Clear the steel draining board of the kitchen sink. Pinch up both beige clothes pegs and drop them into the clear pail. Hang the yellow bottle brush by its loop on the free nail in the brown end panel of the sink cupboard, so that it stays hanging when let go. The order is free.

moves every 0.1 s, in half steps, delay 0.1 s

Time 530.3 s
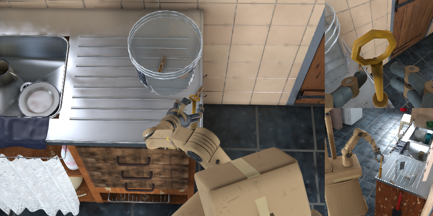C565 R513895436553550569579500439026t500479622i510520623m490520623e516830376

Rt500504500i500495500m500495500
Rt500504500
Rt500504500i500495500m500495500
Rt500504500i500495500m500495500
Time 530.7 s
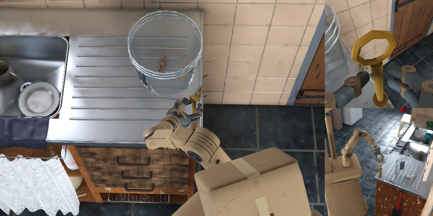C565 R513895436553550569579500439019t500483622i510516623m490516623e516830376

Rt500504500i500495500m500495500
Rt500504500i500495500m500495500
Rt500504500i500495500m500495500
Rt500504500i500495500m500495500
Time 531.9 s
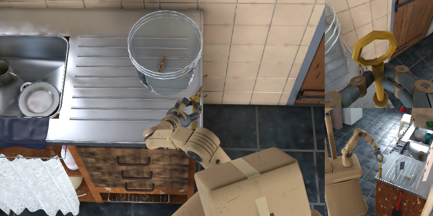C565 R513895436553550569579500439006t500488622i510509623m490509623e516830376

R496470498
R498444497499498498500
R519452513496486498500
R545476534494474495500
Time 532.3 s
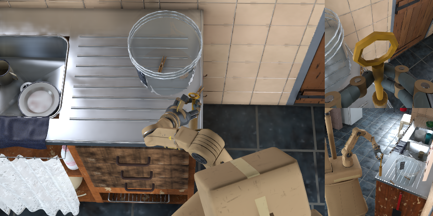C565 R513888436551551569581499441006t500488622i510509623m490509623e519827374

R558502549494470492500
R557524555497470492500
R548536552500472493500
R540542548498474494500
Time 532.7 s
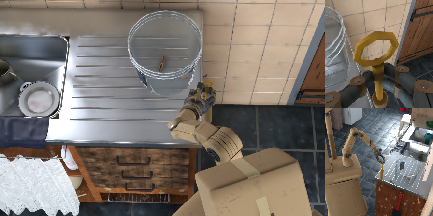C565 R525889447537551578592493461006t500489622i510509623m490509623e529823374

R533544545496476498500
R528544541496478501500
R522544541496478501500
R520544540494476502500
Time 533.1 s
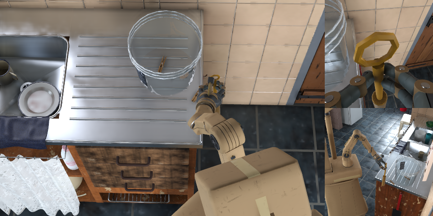C565 R532898456524552582597491478006t500489622i510509623m490509623e532825381

R517544540494476502500
R514546539496476501500
R512546536496474501500
R510546535495472504500
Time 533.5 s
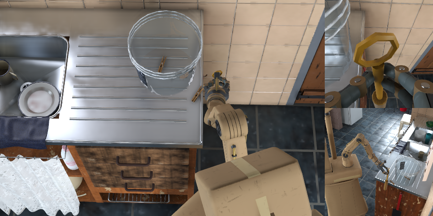C565 R535908465508556583599490497006t500489622i510509623m490509623e535830391

R509544536497470502500
R509546536497470502500
R506546532498468504500
R505548531500466503500
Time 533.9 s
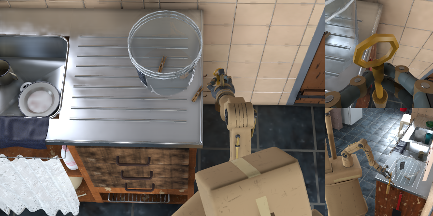C565 R536918472489558581598492520006t500489622i510509623m490509623e542837400

R506548528500466503500
R503548525500464503500
R504548522500464503500
R506548518500464503500
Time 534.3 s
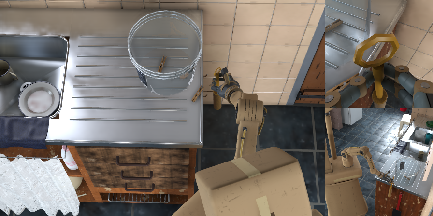C565 R537928478467557575589493545006t500489622i510509623m490509623e551849408

R505548514498464501500
R505546511498466497500
R506544508498466494500
R505542506498466491500
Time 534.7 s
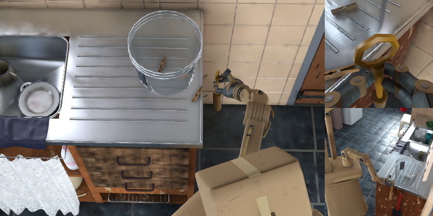C565 R538939481448558562573493567006t500489622i510509623m490509623e558863412

R505538504498470487500
R504532502498474484500
R504524502497480485500
R503516500497488490500
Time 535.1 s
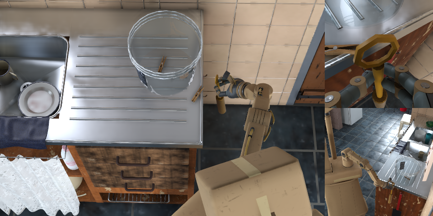C565 R539947481441565548556489582006t500489622i510509623m490509623e560877413

R501508502500494493500
hold
R500500500
hold
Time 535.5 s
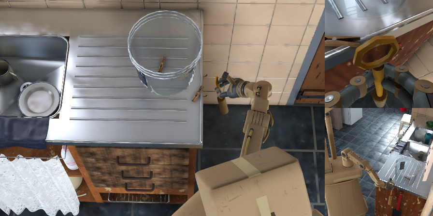C565 R539949481442568545552487585006t500489622i510509623m490509623e560881413

hold
hold
hold
hold
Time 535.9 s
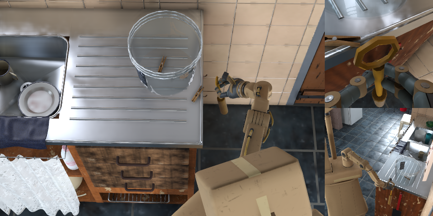C565 R539949481442568546552487585006t500489622i510509623m490509623e560880413

R497500500
hold
hold
Ri500491496m500494498
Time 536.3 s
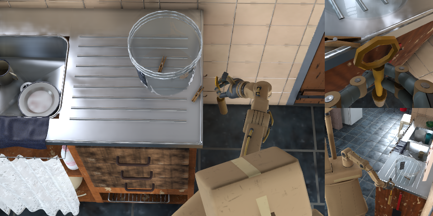C565 R539949481442568546552487585006t500489622i510509623m490509623e560880413

hold
R500504500
R500514500e501516502
R500528503e500530500
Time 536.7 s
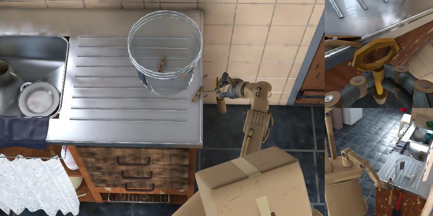C565 R539949481442568546552487585006t500489622i510509623m490509623e560880413

R500542503e500544500
R498552501e500552500
R500552500e500552500
R500546500e500546500
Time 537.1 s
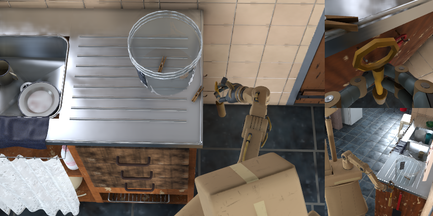C565 R539960481442568546552487585006t500489622i510509623m490509623e560890413

R500542500e500542500
R498536501e500536500
R498536501e500536500
R500536500e500536500
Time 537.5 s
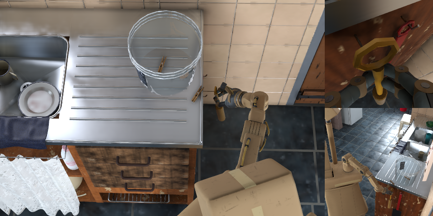C565 R539969481442568546552487585006t500489622i510509623m490509623e560899413

R500528500e500526500
Re501510502
hold
hold
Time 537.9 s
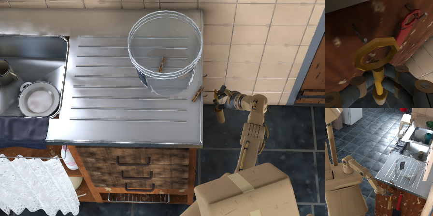C565 R539973481442568546552487585006t500489622i510509623m490509623e560905413

hold
hold
R490508503500510500500
R478516504497518500500
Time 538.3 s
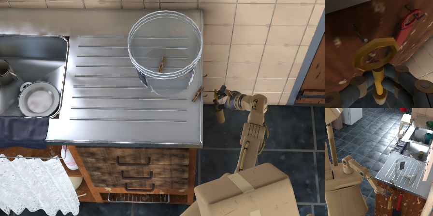C565 R539974481443568546553487584006t500489622i510509623m490509623e560905413

R474522502496518498500
R475524503498516497500
R477524502499510498500
R477524499500504503500
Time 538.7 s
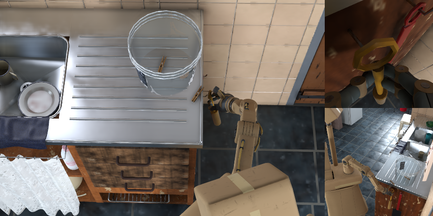C565 R534979482450569552563488577006t500489622i510509623m490509623e555903414

R481520501499500506500
R484518502500500507500
R487518499501500512500
R490520500501500514500
